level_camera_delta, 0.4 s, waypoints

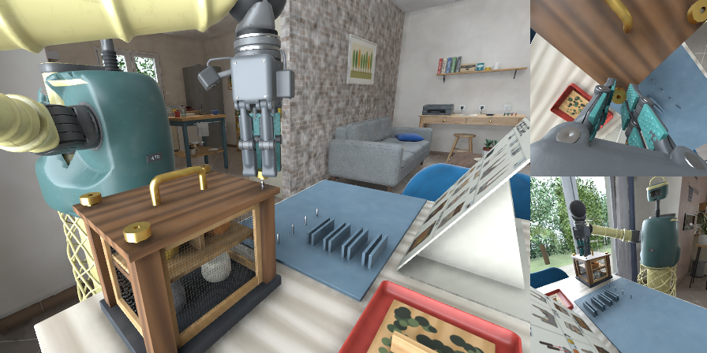R -7 93 382, 1 100 -1, 26 1 97, 21. Base. Camera 328, -1 29 96, 100 3 0

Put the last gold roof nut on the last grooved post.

R500508501500500500492 B500500500
